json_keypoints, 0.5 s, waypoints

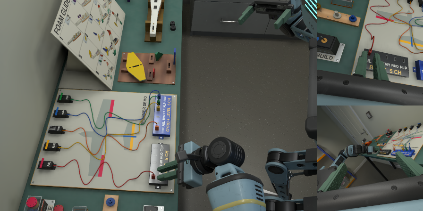R 382 -166 259, 38 92 -9, 84 -38 -39, 110. L 547 301 54, 72 17 -67, 23 -97 0, 15. Camera 455 672 914, 16 -56 -81, -96 -29 1
{"right": {"points": [336.9, -276.5, 270.1, 327.7, -141.1, 284.3, 436.8, -190.8, 234.2]}, "left": {"points": [460.2, 280.7, 133.7, 551.0, 284.4, 53.6, 543.1, 318.0, 53.5]}}

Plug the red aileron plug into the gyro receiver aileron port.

{"right": {"points": [336.8, -276.5, 270.0, 327.6, -141.1, 284.3, 436.8, -190.8, 234.2]}, "left": {"points": [479.7, 285.4, 116.8, 570.6, 289.3, 36.7, 562.6, 322.9, 36.7]}}
